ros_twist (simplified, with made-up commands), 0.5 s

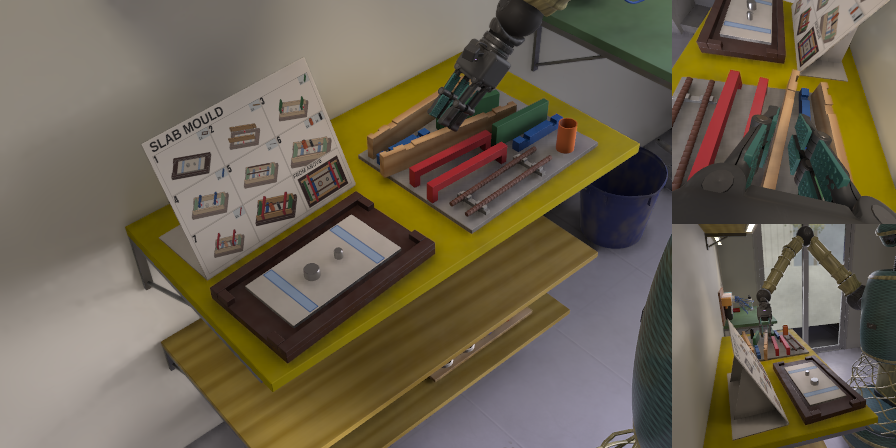R 726 -230 100, 26 64 -72, 93 -38 0, 24. Base. Camera -64 958 1141, 50 -54 -68, -77 -63 -7

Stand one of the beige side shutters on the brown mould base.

twist: {linear: {x: 0.002, y: -0.001, z: -0.044}, angular: {x: 0.00, y: 0.00, z: 0.00}}
gripper: {position: 0.024}
cmd_vel: {linear: {x: 0.000, y: 0.000}, angular: {z: 0.000}}
